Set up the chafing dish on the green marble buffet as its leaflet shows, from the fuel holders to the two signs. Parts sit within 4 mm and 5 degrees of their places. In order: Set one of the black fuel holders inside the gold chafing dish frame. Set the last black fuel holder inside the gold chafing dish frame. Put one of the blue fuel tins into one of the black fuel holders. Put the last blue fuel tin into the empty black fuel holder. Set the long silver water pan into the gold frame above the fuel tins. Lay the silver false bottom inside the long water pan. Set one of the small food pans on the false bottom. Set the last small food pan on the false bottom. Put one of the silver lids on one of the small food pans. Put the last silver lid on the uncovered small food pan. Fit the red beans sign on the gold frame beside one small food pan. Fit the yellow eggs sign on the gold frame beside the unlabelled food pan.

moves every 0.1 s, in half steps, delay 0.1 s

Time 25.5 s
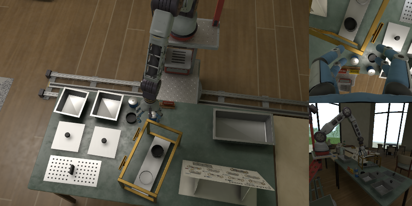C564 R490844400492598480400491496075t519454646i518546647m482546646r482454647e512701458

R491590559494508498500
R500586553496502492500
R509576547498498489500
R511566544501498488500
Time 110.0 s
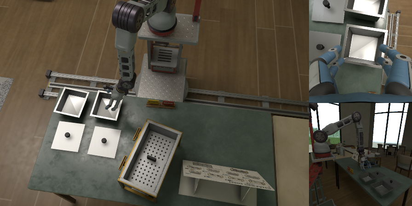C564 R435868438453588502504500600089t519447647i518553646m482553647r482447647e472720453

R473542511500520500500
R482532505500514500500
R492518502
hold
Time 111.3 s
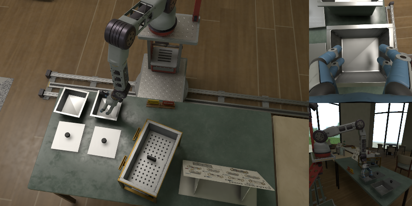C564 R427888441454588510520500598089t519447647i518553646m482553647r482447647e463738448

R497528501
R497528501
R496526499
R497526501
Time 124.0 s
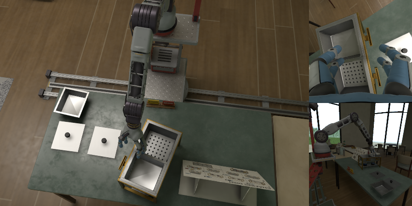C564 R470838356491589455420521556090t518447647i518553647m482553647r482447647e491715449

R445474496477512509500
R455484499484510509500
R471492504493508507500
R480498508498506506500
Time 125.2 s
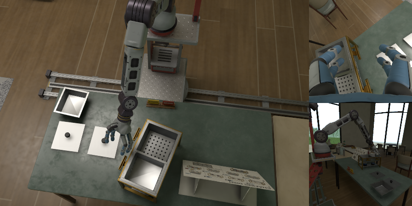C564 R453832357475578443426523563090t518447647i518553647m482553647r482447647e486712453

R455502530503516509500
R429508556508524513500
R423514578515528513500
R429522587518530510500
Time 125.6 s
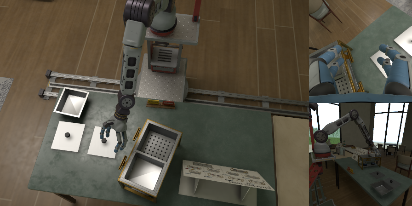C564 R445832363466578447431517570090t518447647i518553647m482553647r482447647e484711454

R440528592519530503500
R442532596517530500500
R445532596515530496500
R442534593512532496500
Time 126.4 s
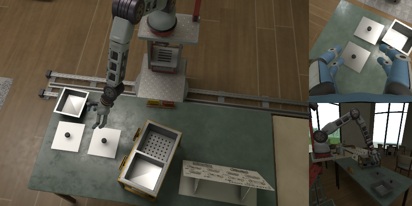C564 R419844401449584481467501594090t518447647i518553647m482553647r482447647e472711458

R424538577501530506500
R425540575501530506500
R423542576499530504500
R423544576498528506500
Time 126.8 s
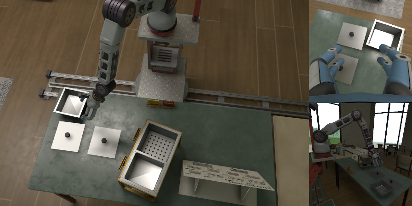C564 R403852417444582493488500599090t518447647i518553647m482553647r482447647e462717460

R424546574498526506500
R426548573501526506500
R429552570502524504500
R432556565502522504500
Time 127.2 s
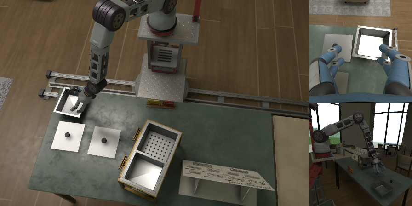C564 R388861433441580504507501600090t518447647i518553647m482553647r482447647e451725462

R443558553501518503500
R457556539501514503500
R473544523501508503500
R485534512501506503500
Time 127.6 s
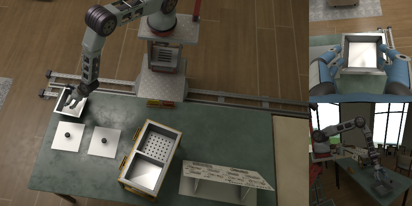C564 R376873444440579512520500598090t518447647i518553647m482553647r482447647e441737465

R492518504
hold
hold
hold
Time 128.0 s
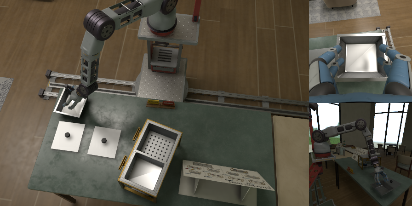C564 R374877446440578514523500597090t518447647i518553647m482553647r482447647e439741464

hold
R500520500
R498540503
R497556505501502498500
R493556503
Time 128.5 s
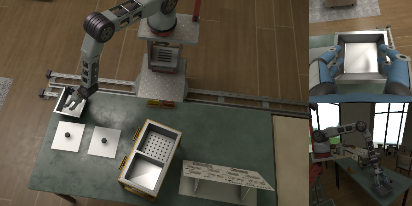C564 R374882446440579514523500597090t518447647i518553647m482553647r482447647e438745464

R494550501
R494538501
R494530501
R496530502498500499500
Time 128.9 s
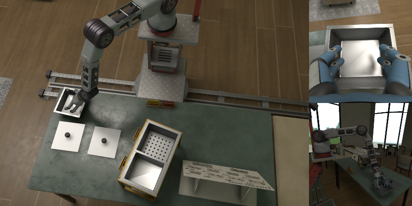C564 R372891447440579515524499597090t518447647i518553647m482553647r482447647e436754463

R494528501
R496524502
R497516501
hold
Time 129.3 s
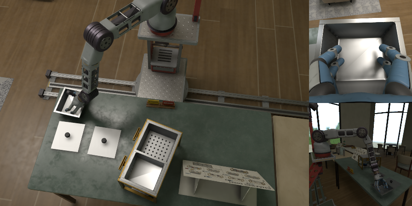C564 R372897447441579515524500597090t518447647i518553647m482553647r482447647e435759463

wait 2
Rt500497500i500503500m500504500r500496500
Rt500493500i500507500m500507500r500493500
Rt500490500i500510500m500510500r500490500
Rt500489500i500511500m500511500r500489500
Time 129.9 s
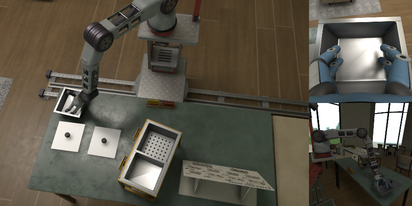C564 R372897447441579515524500597099t518442647i518557647m482558647r482442647e435760463

Rt500489500i500511500m500511500r500489500
Rt500490500i500511500m500512500r500489500
Rm500512499r500489499
Rt500493499i500508499m500512497r500488498
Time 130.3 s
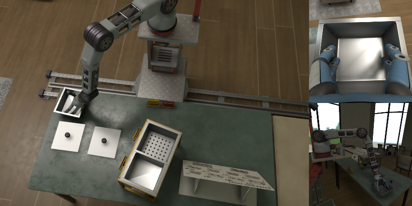C564 R372897447441579515524500597120t518432648i518568648m482566649r482434649e435760463

Rt500492497i500509497m500514495r500486496
R499498502t500491496i500510496m500516493r500485494
R503482499500498500500t500490496i500511496m500517493r500484493
R512458496500496500500t500489496i500513495m500519492r500482492
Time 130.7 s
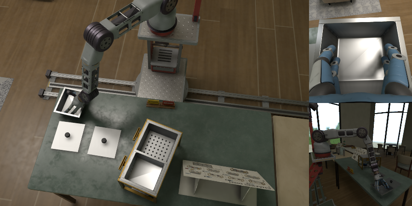C564 R372897447441579515524500597120t518431648i518567649m482565650r482434650e435760463

R533432486500490500500t500489495i500514494m500521490r500481491
R555422479500486500500t500488494i500515493m500522489r500480490
R571420470500480500500t500487494i500517492m500524488r500478489
R579422464502478501500t500488495i500518492m500526488r500477489
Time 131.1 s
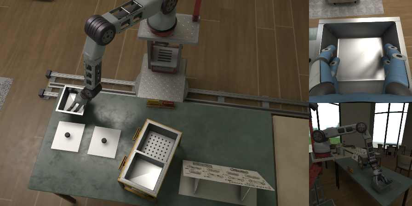C564 R380884444440579510516500599120t518431647i518567649m482565649r482434649e439747462

R584426460502476501500t500488496i500519492m500527488r500476489
R587430457500474500500t500489497i500521491m500529487r500474488
R587434453500472500500t500489497i500522490m500530486r500473487
R588438448500470500500t500489496i500522489m500531484r500471485
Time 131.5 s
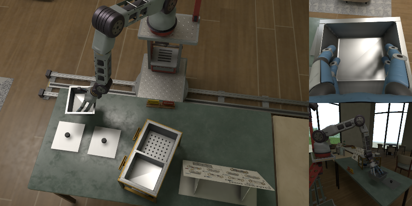C564 R396869435439579499498500600120t518432648i518569649m482566649r482435649e451731459

R588442448500468500500i500522489m500532484r500468485
R588442451501468498500i500523488m500533482r500467483
R591444448501468498500i500524488r500465481
R592446446500468500500i500524488m500534481r500463479
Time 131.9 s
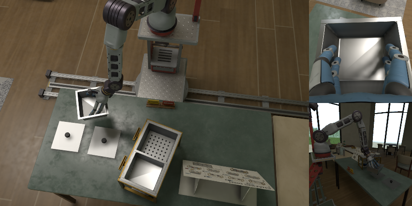C564 R414857424440579486476499597120t518434649i518570648m482568649r482436652e464719458

R592452446500466500500t500487495i500525487m500535479r500461476
R592454446500466500500i500525487r500459474
R593458444500466500500i500525487m500536477r500459474
R596460444500466500500i500526486m500537475r500461475
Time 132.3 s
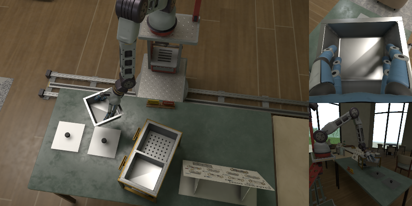C564 R433848413445579472454499589120t518434648i518570648m482568651r482437652e477709458

R597464442501466498500i500527486m500538474r500463477
R597468442499466497500m500536476r500465478
R600474442498468499500i500527485m500534477r500466478
R600478442500468500500m500531479r500467480
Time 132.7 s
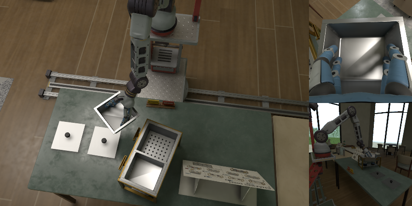C564 R453841401454579460434500575120t518436649i518573648m482570650r482439651e489703459

R601484440500468500500i500526484m500528480r500466482
R598486441500470500500m500526481r500464482
R601490440498472499500i500528484m500524483r500463482
R601492440500472500500t501487496i500529483r500462481
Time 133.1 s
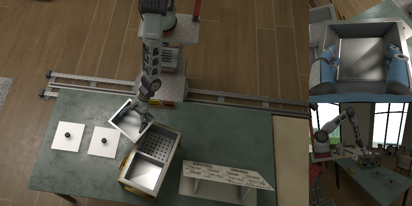C564 R473838388463579451420499560121t518434648i518571648m482569646r482437647e500702458

R601496440500474500500i500530483m500526486r500460480
R597498442500476500500m500527486r500458479
R585502449499480497500i500531482m500529486r500457478
R570504458499486497500i500532482m500530486r500455476
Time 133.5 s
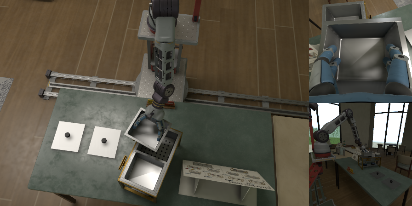C564 R494838376472579446411499545121t519434649i518571648m482569646r482437649e510704455

R548510472500490500500i500532481m500530485r500454472
R527514485500494500500m500531484r500453470
R510510492i500533480r500452469
Ri500534479m500532483r500453469
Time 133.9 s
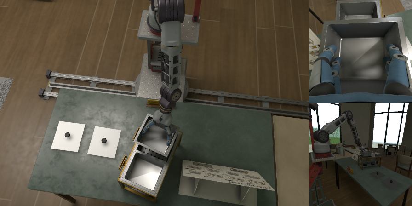C564 R502840371476579444408499539121t519434649i518571648m482569647r482437652e515708453

Rt500486495m500533482r500453470
Ri500534478m500534481r500454470
Ri500535478r500455471
Rr500455472
Rt500485494i500535477r500456472
Rt500483494i500535477r500456473
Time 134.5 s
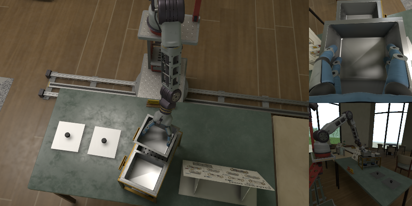C564 R502840371476579444408500539121t519435649i518572647m482570647r482439652e515708452

Rt499483493r500457473
R502510501498498499500i500535477r500458474
R504528501497498498500t499482493i500535476r500458475
R504548501496496495500t499481493r500459475
R503558499494496494500r500460476
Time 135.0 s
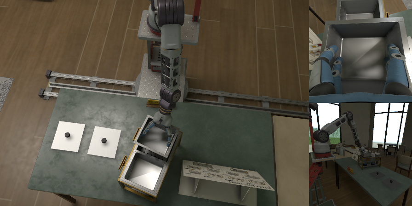C564 R503844371477579443408501538121t519436649i518573648m482572647r482440653e515710451

R499558502496496495500i500533476r500461477
R500548500t499480493i500532477r500463478
R500536500i500530479m500531482r500464479
R500532500i500528480
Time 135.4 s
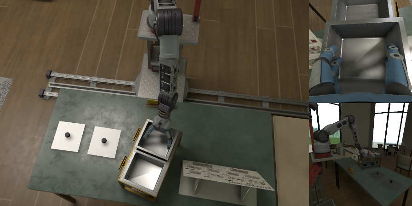C564 R503855370481578441407505536121t518437649i518573649m482572647r482440649e514718446

R499528502i500526481r500462481
R499522502t501480492i500524482r500461480
R500514500i500522483m500532479r500459479
Rm500534478r500459479
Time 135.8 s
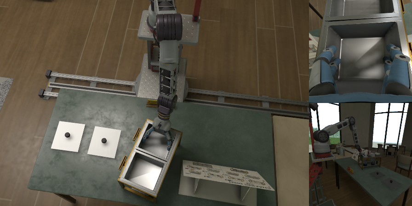C564 R503860371481578441407505536121t517433648i518570646m482569650r482436647e514723443

Ri500525487m500536477r500458479
Rt502484494i500527487m500537476r500457477
R499508502m500538474r500456475
Rt501485495i500528486m500536476r500455473
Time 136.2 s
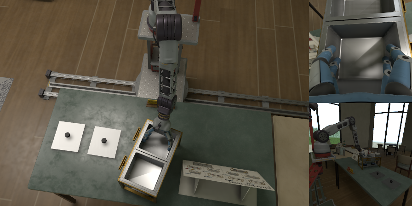C564 R503860370482578440407506536121t518432647i518570646m482569650r482436649e513723443

Rt500499499i500502498m500513492r500484493
Rt500505499i500493500m500502495r500497497
Rt500509499i500488500m500496496r500503498
Rt500511500i500487501m500494498r500507499
Rt500509500i500494500m500492499r500510499
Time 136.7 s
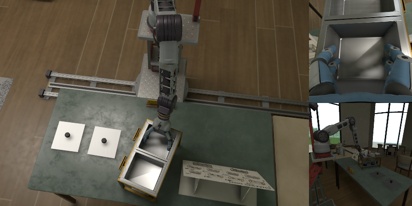C564 R503861370481578441407505536110t518437647i518563646m482566647r482436647e514723443

Ri500495500m500491500r500504500
Rt500501500m500495500r500504500
Rt500498500m500495500
Rt500499500
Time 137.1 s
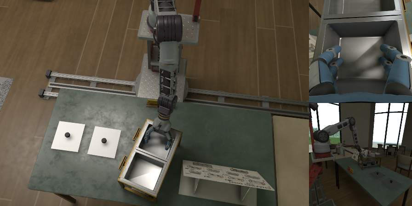C564 R503861371481578441407505536094t518444647i518554646m482556647r482445647e514724443

Ri500495500m500495500r500504500
Rt500510500i500484500m500484500r500516500
Rt500502500i500501500m500501500r500499500
Rm500504500r500496500
hold
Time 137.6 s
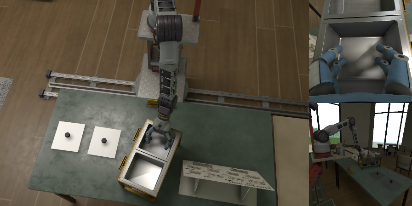C564 R503861371481578441407505536079t518450647i518545647m482546647r482454647e514724443

hold
R500476500
R500450500t500504500i500498500m500499500r500501500
R494420501501502498500
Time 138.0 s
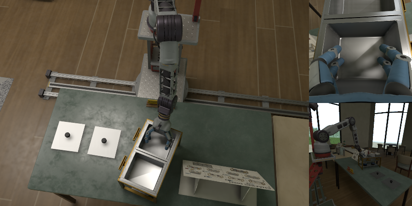C564 R503860371481578441407505536091t518446647i518554646m482553647r482447647e514723443

R482410502504504498500t500507500i500491501m500492500r500508500
R446416505506508492500t500500499i500498500m500499500r500501500
R415440505507510486500t500502500i500496500m500497500r500502500
R408468508510510482500t500504500i500496500m500496500r500504500
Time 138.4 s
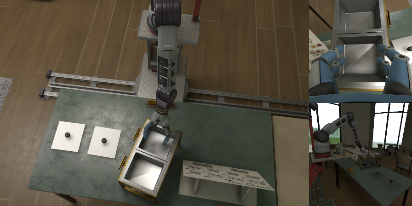C564 R499843371481580443408506539080t518452647i518548647m482549647r482451647e511709451

R427488509511508481500t500502500i500495500r500504500
R438498506511508481500t500502500i500495500m500495500r500504500
R437504511514510483500t500504500i500495500m500495500r500504500
R434506519516512487500t500508500i500495500m500495500r500504500
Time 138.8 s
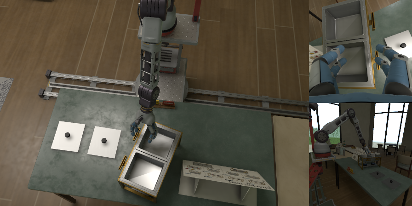C564 R483839373488585449412515545074t518454647i518544647m482545647r482454647e498705455

R431510524518514491500t500503500i500495500m500495500r500505500
R422512527522516493500t500504500i500495500m500495500r500507500
R405514530524520497500t500505500i500495500m500495500r500505500
R389514532523522498500t500508500i500495500m500495500r500506500
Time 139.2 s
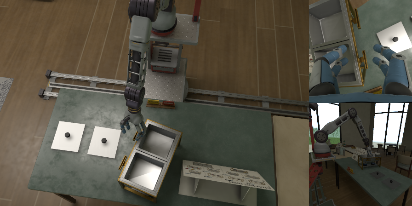C564 R469841378491592461418515555063t518460647i518539647m482540647r482459647e489707456

R386518529521522502500t500505500i500495500m500495500r500505500
R388528526519522503500t500505500i500495500m500493500r500507500
R392540521518520502500t500505500i500495500
R400558517517520497500t500505500i500495500m500495500r500506500
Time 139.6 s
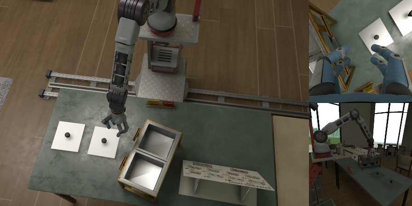C564 R447845384486596477428506569050t518467647i518533647m482534647r482466647e478712456

R415576512514518493500t500505500i500495500m500495500r500506500
R437588508513516492500t500505500i500495500m500494500r500506500
R460586502510514492500t500502499i500498499m500497499r500503499
R477572499506510494500t500507498i500489497m500489497r500511497
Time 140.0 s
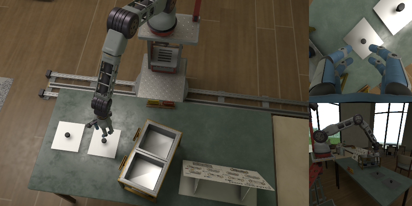C564 R429859388488599490437501578038t518474647i518527647m482527647r482473647e466727451

R488552497502506497500t500501500i500498500m500498500r500502500
R494534498501504498500t500505499i500493498m500492498r500508498
Rt500498501i500503501m500503501r500497501
hold
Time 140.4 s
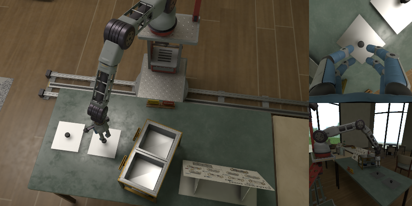C564 R426871387491599493442500581028t518477646i518522646m482521646r482479646e462739448

hold
Rm500502501
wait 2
R501504496
R499516490e495508482
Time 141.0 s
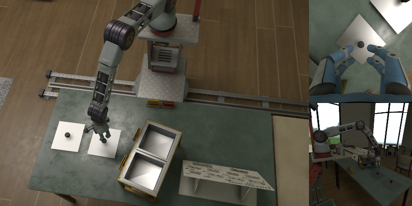C564 R426871387491599493442500581032t518476646i518524646m482524647r482476646e462739448

R499532490e492512466
R499546494e487510458
R500538507e486506467
R501524513e491500482
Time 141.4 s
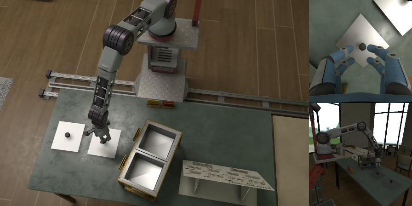C564 R426877385491599493442500581032t518476646i518524646m482524647r482476646e461742443

R501508513
hold
hold
hold
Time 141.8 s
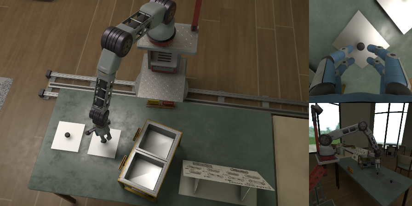C564 R426880388491599493442500581032t518476646i518524646m482524647r482476646e459741441

hold
R498520499
R495542497501500498500
R494560498
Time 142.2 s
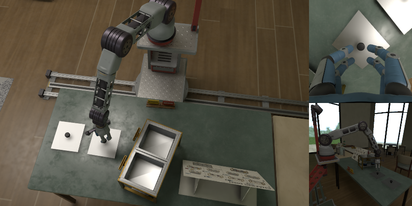C564 R426881387491599493442500581032t518476646i518524646m482524647r482476646e459742440

R496562499
R498556499502502501500
R499544497
R499522497500500500500
